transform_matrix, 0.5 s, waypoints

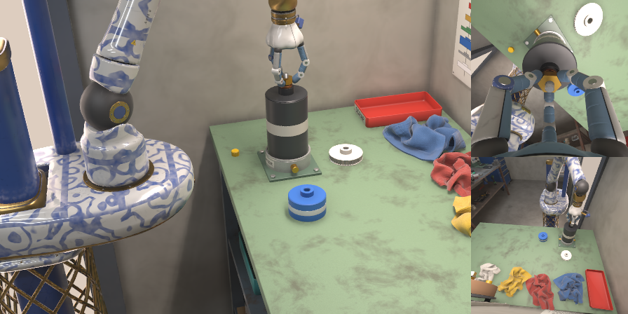R 500 186 249, 0 0 -100, 36 -93 0, 26, tips 0 -21 146, 18 11 146, -19 10 146. Base. Camera 115 -1351 926, 14 86 -49, 98 -19 -7
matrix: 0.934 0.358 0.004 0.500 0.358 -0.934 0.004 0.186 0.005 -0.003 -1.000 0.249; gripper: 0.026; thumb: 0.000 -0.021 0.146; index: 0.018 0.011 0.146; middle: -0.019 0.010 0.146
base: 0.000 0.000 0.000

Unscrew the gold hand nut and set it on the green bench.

matrix: 0.158 0.987 0.005 0.500 0.987 -0.158 0.003 0.186 0.004 0.004 -1.000 0.250; gripper: 0.012; thumb: 0.000 -0.008 0.140; index: 0.001 -0.001 0.136; middle: -0.001 0.000 0.136
